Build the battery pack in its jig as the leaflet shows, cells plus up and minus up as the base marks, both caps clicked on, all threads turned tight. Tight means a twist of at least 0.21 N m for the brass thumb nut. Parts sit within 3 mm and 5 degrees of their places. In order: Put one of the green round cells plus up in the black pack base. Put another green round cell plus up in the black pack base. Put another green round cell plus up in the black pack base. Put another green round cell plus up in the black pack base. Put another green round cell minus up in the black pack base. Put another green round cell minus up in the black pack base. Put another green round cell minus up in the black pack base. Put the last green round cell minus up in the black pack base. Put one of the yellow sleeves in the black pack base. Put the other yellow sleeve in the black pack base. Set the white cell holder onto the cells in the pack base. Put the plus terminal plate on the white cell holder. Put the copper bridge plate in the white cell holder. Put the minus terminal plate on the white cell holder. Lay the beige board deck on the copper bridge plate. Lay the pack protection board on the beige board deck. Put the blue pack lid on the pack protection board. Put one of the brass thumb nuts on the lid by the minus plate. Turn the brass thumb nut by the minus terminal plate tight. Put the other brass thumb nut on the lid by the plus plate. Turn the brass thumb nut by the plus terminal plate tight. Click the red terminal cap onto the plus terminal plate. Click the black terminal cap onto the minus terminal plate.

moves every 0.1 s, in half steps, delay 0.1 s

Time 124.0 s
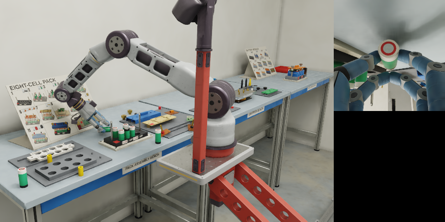C516 R426628619566572522468500595019t518483646i518518646m482505642r482495642e456526576

R501514499i499459476
Ri499459476
Ri499459476
Rt500525487i499462479m500476485r500523485
R500502500t500512495i499482493m500489494r500511494
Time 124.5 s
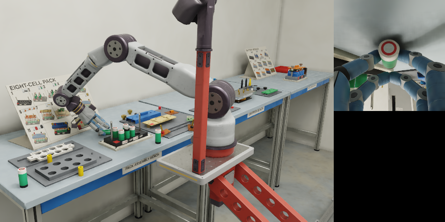C516 R426631619567571522468500595019t519483646i518518646m482505642r482495642e454530576

Rt500499500i500500501m500499500r500501500
Ri500501500m500501500r500499500
R500500500
Rt500500499i500500499m500500499r500500499
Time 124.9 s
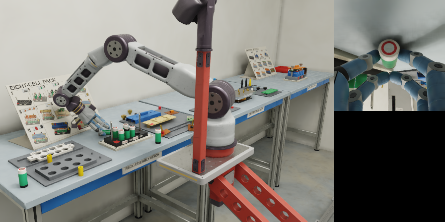C516 R426631619567571522468500595023t519481646i518520647m482507643r482493642e454530576

Rt500499500i500501500m500501500r500499500
Rt500494500i500505500m500507501r500493501
Rt500491501i500507500m500514503r500486503
Rt500493501i500505500m500515504r500485504
Rt500498501i500502500m500512503r500488503
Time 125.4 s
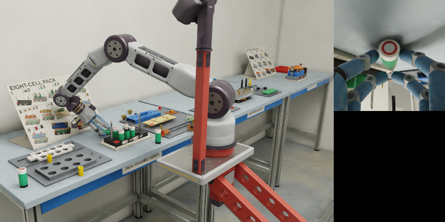C516 R426631619567571522468500595032t519476646i518524647m482513643r482487643e454530576

R508500503497500508500t500502500
R518500507494500517500i500499500
R530500510490500530500m500502500r500498501
R537504511487500538500
